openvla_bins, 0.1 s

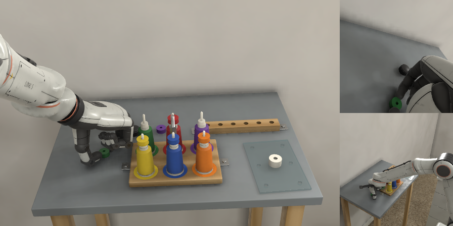R -151 104 994, 6 83 56, 66 -45 60, 8, tips 25 45 154, 25 86 155, 9 62 98, -14 57 87, -30 57 78. Camera 627, -5 -83 -55

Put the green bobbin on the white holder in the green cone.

128 121 123 128 127 127 0 128 128 128 128 127 128 128 128 127 128 128 127 128 128 127
